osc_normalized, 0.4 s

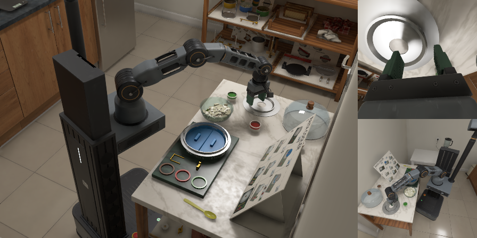R 580 -306 46, -4 -1 -100, -98 19 4, 63. Base. Camera -742 -1157 1222, 52 55 -65, 74 -68 2

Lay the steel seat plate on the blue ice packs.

[0.000, 0.000, -0.009, 0.000, 0.000, 0.000, -0.42, 0.000, 0.000, 0.000]
